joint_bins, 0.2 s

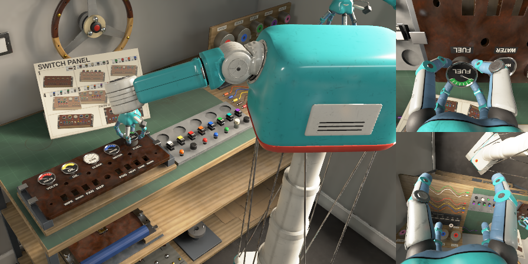R joints 79 47 -46 111 99 -113 -8, 387 -159 474, 0 0 -100, 0 100 0, 126, tips 0 -73 123, 72 0 123, 0 72 123, -72 0 123. L joints -12 74 -17 93 72 -63 -5, 263 585 100, 0 -1 -100, -99 17 0, 51, tips 0 32 123, 33 0 123, 0 -33 123, -32 0 123. Torso joints 680. Base. Camera -996 509 1111, 78 -11 -62, -9 -99 6

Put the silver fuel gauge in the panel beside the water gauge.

128 128 128 128 128 128 128 255 128 128 128 128 128 128 128 128 128 128 128 128 131 122 124 122 124 130 126 74 128 128 128 128 128 128 128 128 128 128 128 128 128 128 128 128
